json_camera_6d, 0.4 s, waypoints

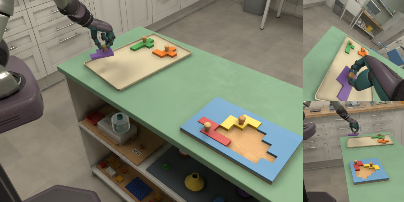R -198 -232 1210, 5 77 63, 86 -36 37, 15, tips 15 31 124, 24 61 126, 6 61 125, -10 41 57, -22 41 52. Base. Camera 676, -4 -77 -63
{"arm": {"position": [-0.198, -0.232, 1.210], "rotation": [-0.515, -0.525, 0.678, 0.856, -0.357, 0.374], "gripper": 0.015, "thumb": [0.015, 0.031, 0.124], "index": [0.024, 0.061, 0.126], "middle": [0.006, 0.061, 0.125], "ring": [-0.010, 0.041, 0.057], "little": [-0.022, 0.041, 0.052]}, "base": [0.000, 0.000, 0.000]}

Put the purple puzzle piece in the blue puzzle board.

{"arm": {"position": [-0.185, -0.233, 1.193], "rotation": [-0.502, -0.531, 0.683, 0.864, -0.344, 0.367], "gripper": 0.000, "thumb": [0.016, 0.040, 0.122], "index": [0.023, 0.054, 0.124], "middle": [0.006, 0.058, 0.124], "ring": [-0.010, 0.041, 0.057], "little": [-0.021, 0.041, 0.052]}, "base": [0.000, 0.000, 0.000]}
